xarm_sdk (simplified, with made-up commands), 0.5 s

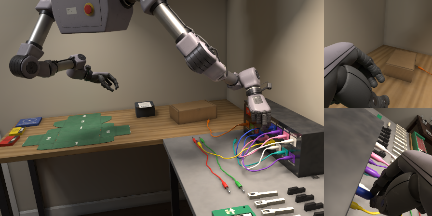R 197 -658 138, 3 -6 -100, -87 -49 0, 0, tips 14 39 124, 21 54 125, 5 52 126, -12 43 56, -28 40 51. L 255 134 252, 10 -65 -75, -97 8 -21, 22, tips 15 -28 124, 22 -65 125, 5 -66 125, -11 -40 66, -27 -38 59. Base. Camera -1008 -811 596, 85 44 -29, 45 -89 -6
right.set_servo_cartesian([196.7, -657.9, 137.8, 179.9, -3.8, -60.5])
right.set_gripper_position(0)
right.move_thumb(13.6, 39.1, 123.9)
right.move_index(21.0, 54.2, 125.2)
right.move_middle(5.0, 52.0, 125.8)
right.move_ring(-11.7, 42.5, 55.6)
right.move_little(-27.7, 40.0, 51.1)
left.set_servo_cartesian([255.4, 134.1, 252.3, -164.4, -39.0, -104.8])
left.set_gripper_position(196)
left.move_thumb(14.6, -28.4, 124.0)
left.move_index(22.1, -65.3, 125.1)
left.move_middle(5.0, -65.8, 125.4)
left.move_ring(-11.3, -40.0, 66.0)
left.move_little(-27.1, -37.8, 59.1)
base.move(0.0, 0.0, 0.0)

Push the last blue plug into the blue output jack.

right.set_servo_cartesian([195.6, -656.9, 138.0, 180.3, -5.1, -60.1])
right.set_gripper_position(72)
right.move_thumb(15.4, 32.0, 123.5)
right.move_index(22.1, 62.7, 124.7)
right.move_middle(5.0, 62.9, 124.4)
right.move_ring(-11.7, 40.4, 62.3)
right.move_little(-27.2, 37.8, 56.4)
left.set_servo_cartesian([258.2, 131.0, 252.7, -164.2, -39.1, -105.0])
left.set_gripper_position(198)
left.move_thumb(14.4, -28.5, 124.7)
left.move_index(22.0, -65.3, 125.1)
left.move_middle(5.0, -66.5, 124.5)
left.move_ring(-11.3, -40.0, 66.1)
left.move_little(-27.2, -38.1, 58.6)
base.move(0.4, -0.5, 0.1)
